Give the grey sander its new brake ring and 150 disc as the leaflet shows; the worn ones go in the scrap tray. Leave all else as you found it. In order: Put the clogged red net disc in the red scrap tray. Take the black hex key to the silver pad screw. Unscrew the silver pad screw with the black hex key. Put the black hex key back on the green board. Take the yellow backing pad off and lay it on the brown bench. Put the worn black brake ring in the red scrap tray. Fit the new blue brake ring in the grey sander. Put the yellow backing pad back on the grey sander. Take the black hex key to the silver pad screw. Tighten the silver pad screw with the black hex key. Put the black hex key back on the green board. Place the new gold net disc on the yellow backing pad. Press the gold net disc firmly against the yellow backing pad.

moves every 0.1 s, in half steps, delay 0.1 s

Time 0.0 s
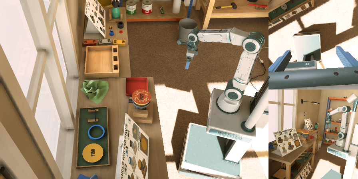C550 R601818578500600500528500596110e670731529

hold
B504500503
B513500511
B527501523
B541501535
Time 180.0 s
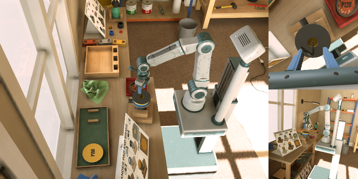C550 R521825519501600500538499592040e602731525

R500500500500396500500
R500500500500432500500
R500500500500472500500
hold
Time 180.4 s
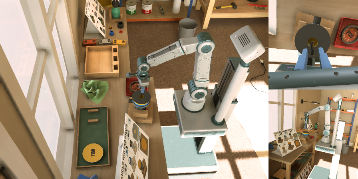C550 R521825519501600500472500596026e602731525

R500500500500500500475
hold
hold
hold
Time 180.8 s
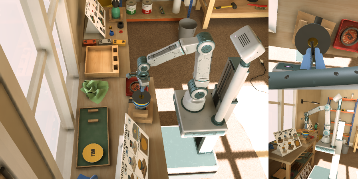C550 R521825519501600500470500595004e602731525

hold
R500502502
R502504502500508502500
R502504502502544502500
R500504502502584500500
R500504502500606500500
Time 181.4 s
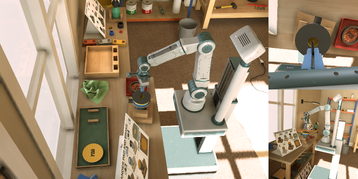C550 R521825519500600500481500598004e603731526

R500504502500612500500
R500504500502614502500
R498504500502614500500
R498504502500612500500
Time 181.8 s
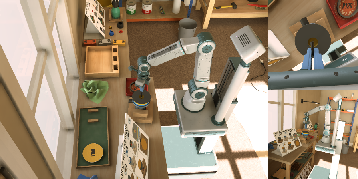C550 R521825519500600500553500585004e603731525

R500504502500612502500
R500504502502614502500
R500504502502614502500
R498504502500614500500
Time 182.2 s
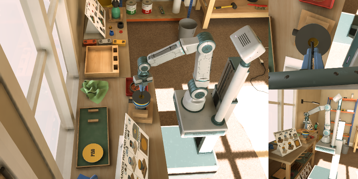C550 R521825519500600500597500522004e603731526

R498504502500612500500
R498504502502612502500
R500504500502614502500
R500504500500614502500
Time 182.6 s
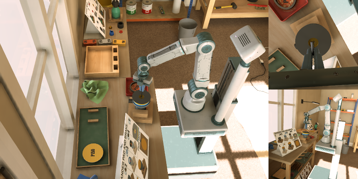C550 R521825519501600500585499447004e602731525

R498504502500606502500
R498504502500570502500
hold
hold
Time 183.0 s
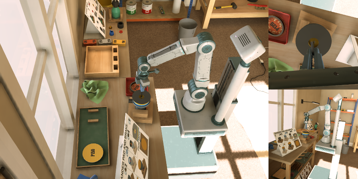C550 R522825519501600500533500406004e602731525

hold
R498504500502502500536
hold
hold
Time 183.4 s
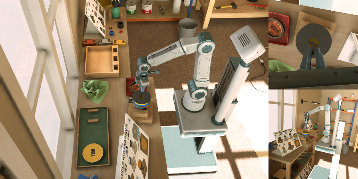C550 R521825519501600500530500405025e602731525

R500500500500500502500
R500500500500476502540
R500500502500434500540
R500500502500402500540
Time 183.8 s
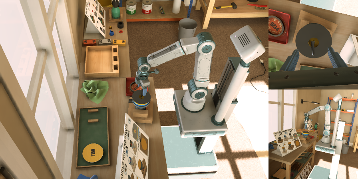C550 R521826519500600500540500408080e602731525

R500500500500390500500
R500500500500388498500
R500500500500388498500
R498500500500388498500
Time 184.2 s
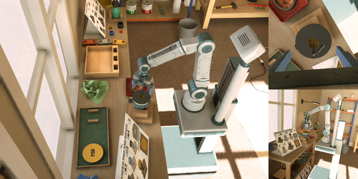C550 R521826519500600501593500462110e602731525

R500500500500388500500
R500500500500412500500
R500500500500454500500
hold
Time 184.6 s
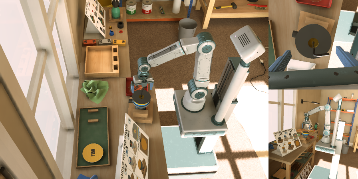C550 R521826519500600500596500529110e603731525

hold
hold
R502498502498500502500
R504496502497494506500
R504496502498458504500
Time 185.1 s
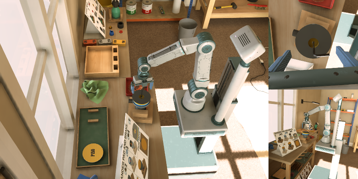C550 R521826519499600500595501531110e603731526

R502498500500416502460
R500500500502394500500
R500500500504388500460
R502500500504388500469
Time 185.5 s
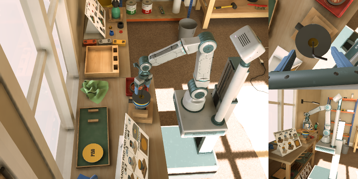C550 R522825519497600499571503571071e605731526

R500500500502388500464
R500500500502388500500
R500500500502396500500
R500500500502432500500
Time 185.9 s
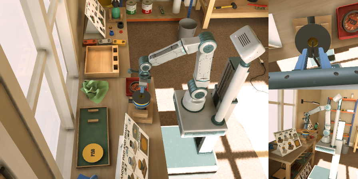C550 R522825519498600499509502600026e605731526

hold
hold
R500500500500500500475
hold
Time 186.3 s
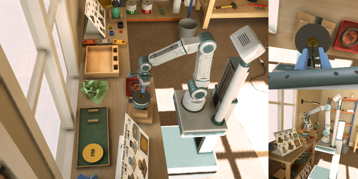C550 R522825519498600499470501595026e604731526

hold
hold
hold
R498502500502500498500
R496504500504504496500
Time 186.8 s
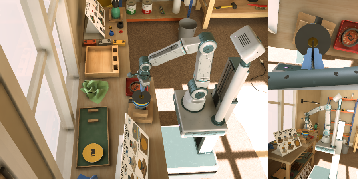C550 R522825519498600498470501595004e604731526

R496504500502522496500
R498504500500538498500
R500504502500530500500
hold
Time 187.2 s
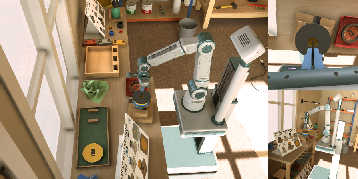C550 R521825519500600500483500598004e602731525

hold
R498504500502526500500
R498504500502548500500
R498504502500560500500
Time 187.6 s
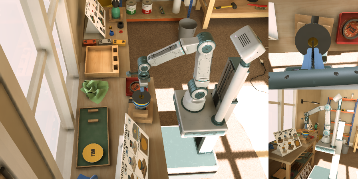C550 R521825519500600500493500600004e602731525

R500504502500556502500
R500504502500538502500
hold
hold
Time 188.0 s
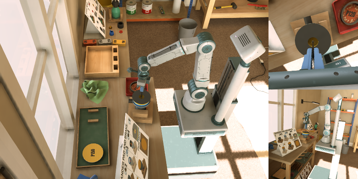C550 R521825519500600500528500596004e603731526

hold
R498504502502544500500
R498504502502578500500
R498504502502564500500
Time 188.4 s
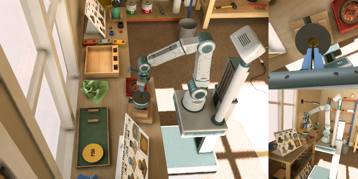C550 R521825519500600500530500595004e603731526

R498504502500530500500
hold
R498504502502504500500
hold
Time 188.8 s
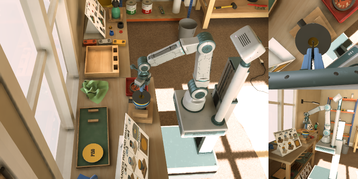C550 R521825519500600499561500579005e602731525

hold
R498504504502502500535
hold
hold
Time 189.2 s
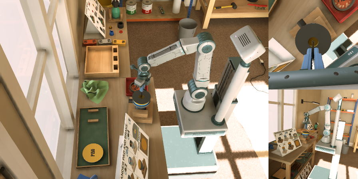C550 R521825519500600500561500579016e602731525

R502500500500502500500
R502500498500494500540
R500500500500456500540
R498500500500414500540
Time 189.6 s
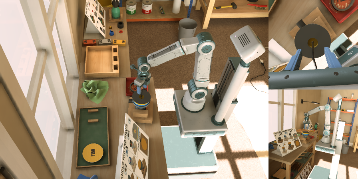C550 R521826519500600500561500579070e602731525

R500500500500390500500
R500500500500386500500
R500500500500386498500
R500500500500386498500
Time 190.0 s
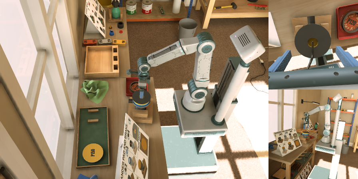C550 R521826519500600500497500600110e602731525

R500500500500386500500
R500500500500392500500
R500500502500430500500
R500500502500472500500
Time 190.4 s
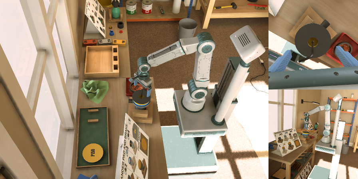C550 R521826519500600500427500569110e602731525

R500500500500496500500
hold
R500500500498500500480
R500504498487500509500
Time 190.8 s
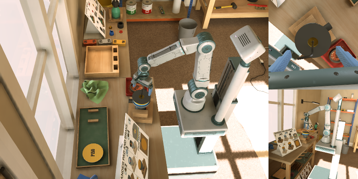C550 R521826519500600500419500559110e602731525

R500508498476498517500
R500508496469498521500
R498508496469498523500
R496508496469498523500
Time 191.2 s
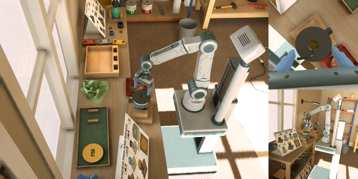C550 R521827518491599486418501558090e607731526

R498506496469496523500
R498506496467496522500
R498506496467498522500
R500506496469498521500
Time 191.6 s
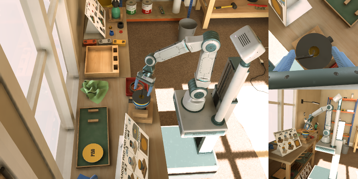C550 R521828518476591465417500556090e611731528

R500504498469498521500
R500504498467498522500
R500502498467496522480
R498502496469496523500
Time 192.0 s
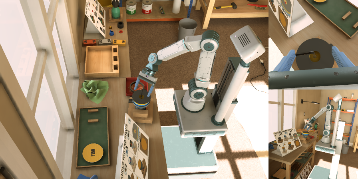C550 R521829517464576446417500555090e609731529

R498502498469498523464
R500502498469498523500
R500500500469498521500
R500500500480498514500
